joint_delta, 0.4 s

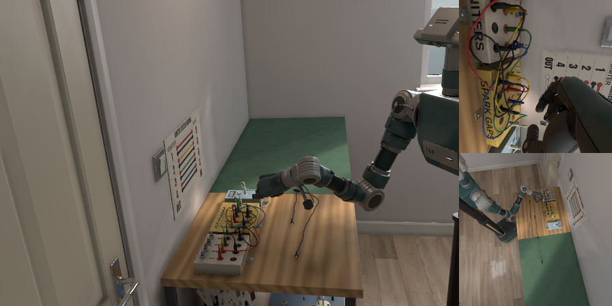R joints 17 12 -9 112 -37 -93 -13, 524 -321 157, -11 -76 -64, 99 -14 1, 10, tips 17 29 106, 17 65 107, 6 43 74, -10 41 66, -22 39 60. Torso joints 796. Base. Camera 1065 1003 851, -29 -89 -34, -94 33 -8

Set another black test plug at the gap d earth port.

R505504560510507408585501i500500500m500500500r500500500l500500500 B500500500
